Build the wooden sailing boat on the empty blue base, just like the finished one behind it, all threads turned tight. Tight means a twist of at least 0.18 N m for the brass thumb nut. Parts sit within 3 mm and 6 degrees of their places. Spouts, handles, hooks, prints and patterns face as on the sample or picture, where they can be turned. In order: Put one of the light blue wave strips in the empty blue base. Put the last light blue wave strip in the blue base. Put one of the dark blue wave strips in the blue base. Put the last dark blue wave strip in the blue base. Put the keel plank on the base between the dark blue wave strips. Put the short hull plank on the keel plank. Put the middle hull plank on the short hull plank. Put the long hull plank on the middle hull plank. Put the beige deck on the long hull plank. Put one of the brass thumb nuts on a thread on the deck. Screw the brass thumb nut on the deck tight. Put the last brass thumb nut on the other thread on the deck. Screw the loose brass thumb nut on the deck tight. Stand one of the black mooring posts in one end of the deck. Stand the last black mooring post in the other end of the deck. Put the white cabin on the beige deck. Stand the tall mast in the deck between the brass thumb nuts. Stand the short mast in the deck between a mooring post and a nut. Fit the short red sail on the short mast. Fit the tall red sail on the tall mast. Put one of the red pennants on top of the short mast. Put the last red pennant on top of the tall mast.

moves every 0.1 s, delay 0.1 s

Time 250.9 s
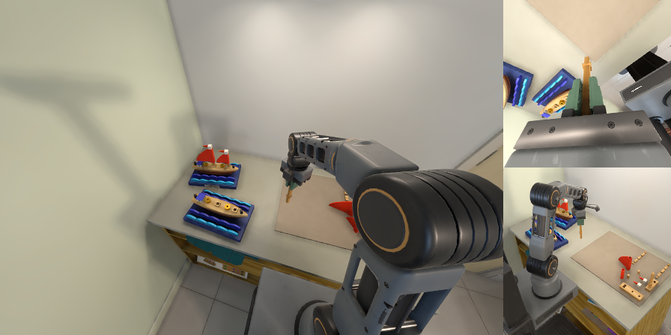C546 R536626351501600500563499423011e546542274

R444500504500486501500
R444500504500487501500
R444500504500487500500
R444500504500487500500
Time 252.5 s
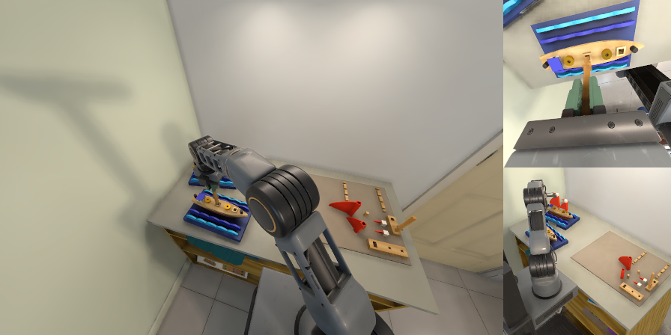C546 R462634355500600500594500465011e513561292

hold
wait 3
R500503499
R500507499
R500509500
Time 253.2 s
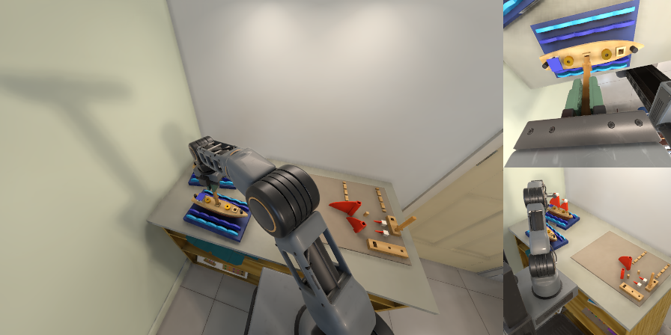C546 R462635355500600500594500465011e513561292

R501508500
R501508500
R500509500
R500507500
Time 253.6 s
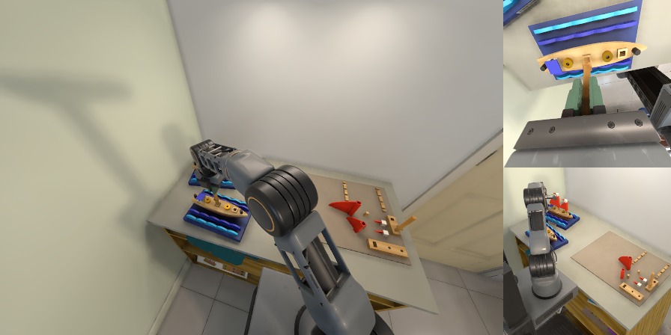C546 R462638355500600500594500465011e512562292

hold
hold
hold
R500505500
R500509500
